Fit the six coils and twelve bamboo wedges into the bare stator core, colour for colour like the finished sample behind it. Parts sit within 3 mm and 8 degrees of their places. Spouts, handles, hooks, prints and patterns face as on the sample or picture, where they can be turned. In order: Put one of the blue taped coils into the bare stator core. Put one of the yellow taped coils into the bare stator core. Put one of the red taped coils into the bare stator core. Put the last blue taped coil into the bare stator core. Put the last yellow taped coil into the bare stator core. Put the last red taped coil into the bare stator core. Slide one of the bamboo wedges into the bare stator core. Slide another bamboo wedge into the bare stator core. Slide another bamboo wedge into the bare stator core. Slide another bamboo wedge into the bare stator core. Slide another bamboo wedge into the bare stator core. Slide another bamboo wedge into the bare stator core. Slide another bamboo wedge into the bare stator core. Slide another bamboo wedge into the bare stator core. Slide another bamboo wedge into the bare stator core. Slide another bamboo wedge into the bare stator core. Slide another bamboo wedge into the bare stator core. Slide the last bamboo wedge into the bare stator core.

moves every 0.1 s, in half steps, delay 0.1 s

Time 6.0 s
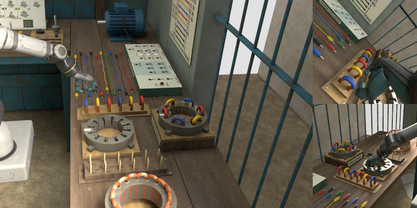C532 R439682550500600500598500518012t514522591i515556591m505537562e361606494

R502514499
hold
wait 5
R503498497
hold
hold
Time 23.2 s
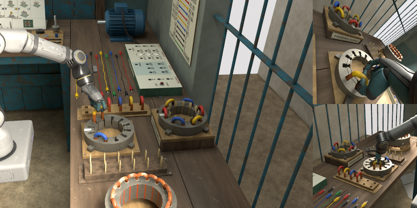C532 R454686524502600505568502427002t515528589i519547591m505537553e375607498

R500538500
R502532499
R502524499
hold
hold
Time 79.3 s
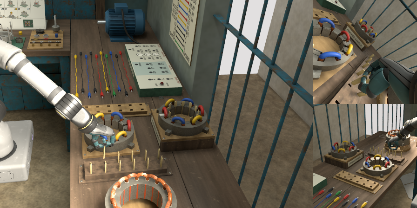C532 R466682471501600500595499530000t515533590i516545591m505537557e373606487

R477440589503456497500m500500498
R473468603503456497500
R474488602505454496500
R477506589503454495500m500500498
R481520572503456495500
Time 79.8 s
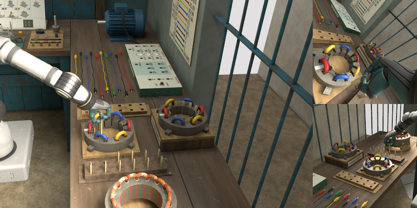C532 R461672490504600503580495559000t515533590i516545591m505537555e367606488

R488530547502460496500
R494536526503466497500
R499534508502476499500
R501526502
hold
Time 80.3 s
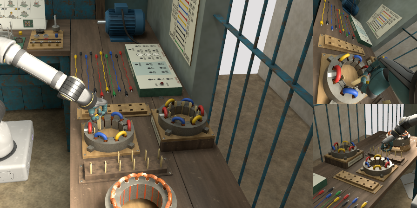C532 R459678498505600506562492578000t515533590i516545591m505537553e371606488

hold
hold
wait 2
R500512500500498503500
R498524501500496503500
R498526501
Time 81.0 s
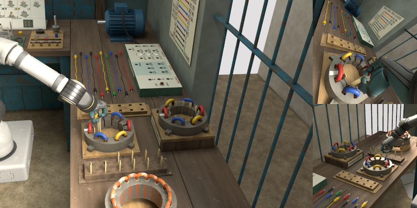C532 R459680498505600506561492579000t515533590i516545591m505537553e372606488

R500520500500498503500
R500516500
R502516499
R500514500
R502512499
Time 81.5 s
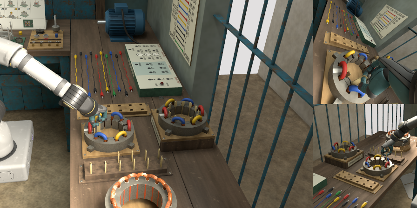C532 R459685498503600505560494580000t515533590i516545591m505537553e375606488

R502508499
R502506499
hold
hold
hold
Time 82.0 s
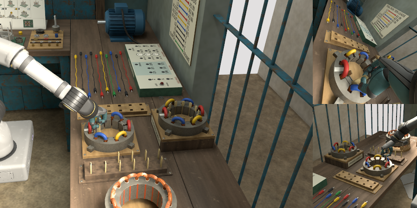C532 R459686498503600505560494580000t515532590i516545591m505537553e375606488

Rt500503499i500497499
Rt500500499i500499500
Rt500499500i500501500
Rt500498500i500502500
Rt500497500i500503499
Rt500497500i500503500
Ri500503500m500500501
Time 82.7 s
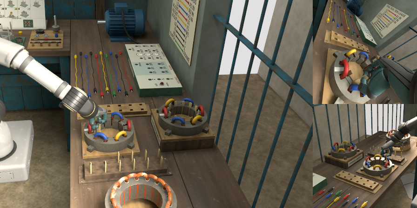C532 R459686498503600505560494580000t514530590i516547591m505537553e375606488

Rm500500505
R500498500i499502500m500499506
R500494500m500499506
R500484500m500500505
R502472499m500500502
R502470499500506500500t500505501i500496501m500501502
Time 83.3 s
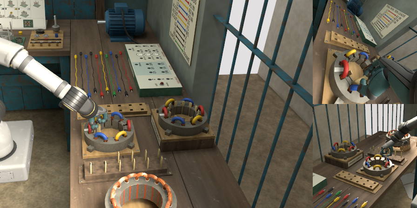C532 R459685498503600505560494580003t514528590i515551591m505536561e374606488

R499478498498516501500
R500490500497526503500i500495500
R500496500495532504500t500504500i501494499
R501500502495532504500
R500502500495530504500t500504500
